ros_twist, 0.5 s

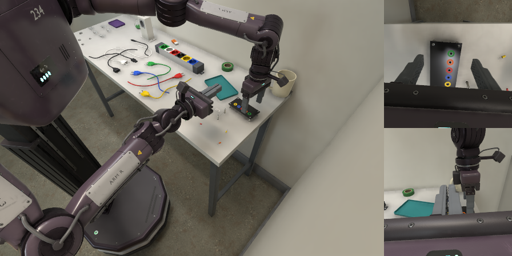R 515 166 991, 65 76 -1, 76 -65 3, 2. L 654 231 865, 0 -7 -100, -68 -73 5, 80. Camera 523 -361 1416, -12 63 -77, 99 13 -5

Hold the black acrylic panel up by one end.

right_twist: {linear: {x: -0.003, y: -0.005, z: 0.000}, angular: {x: -0.05, y: -0.07, z: 0.00}}
right_gripper: {position: 0.003}
left_twist: {linear: {x: 0.012, y: -0.006, z: -0.014}, angular: {x: 0.10, y: 0.01, z: 0.00}}
left_gripper: {position: 0.080}
